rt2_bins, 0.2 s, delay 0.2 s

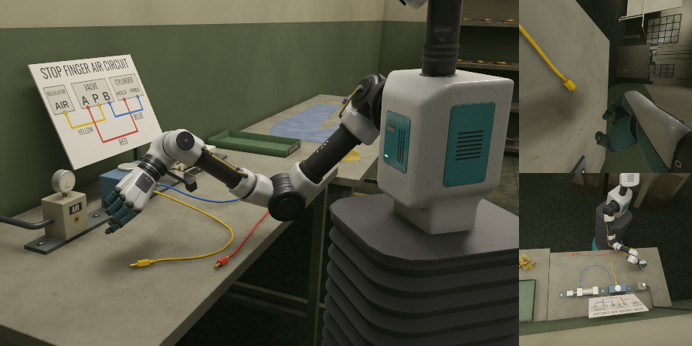R 629 -254 90, 70 -12 -71, 15 99 -2, 14, tips 15 26 124, 15 68 125, 6 43 73, -10 40 66, -21 39 59. Base. Camera 603 803 557, -27 -91 -31, -96 28 3

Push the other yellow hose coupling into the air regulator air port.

0 106 139 121 128 123 147 217 128 128 128 128 128 128 128 128 128 128 128 128 128 128 128 128 128 128
